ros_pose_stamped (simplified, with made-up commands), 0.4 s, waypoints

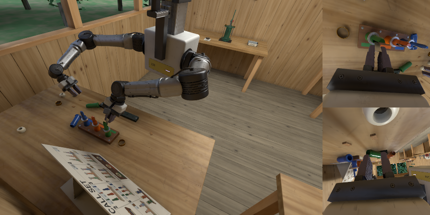R 514 -349 61, -19 67 -72, -96 -27 0, 24. L 551 48 127, 45 -16 -88, 21 -94 27, 11. Base. Camera 827 548 692, -61 -43 -67, -62 78 6
right_pose: {position: {x: 0.5137, y: -0.3488, z: 0.0614}, orientation: {x: -0.738, y: 0.561, z: 0.300, w: 0.226}}
right_gripper: {position: 0.0237}
left_pose: {position: {x: 0.5513, y: 0.0478, z: 0.1272}, orientation: {x: 0.960, y: 0.133, z: 0.217, w: 0.113}}
left_gripper: {position: 0.0113}
base: {forward: 0.0000, left: 0.0000, turn_left: 0.000}

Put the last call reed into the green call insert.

right_pose: {position: {x: 0.5137, y: -0.3486, z: 0.0617}, orientation: {x: -0.738, y: 0.561, z: 0.300, w: 0.225}}
left_pose: {position: {x: 0.5522, y: 0.0487, z: 0.1241}, orientation: {x: 0.960, y: 0.132, z: 0.218, w: 0.113}}
left_gripper: {position: 0.0095}
base: {forward: -0.0002, left: 0.0000, turn_left: 0.000}
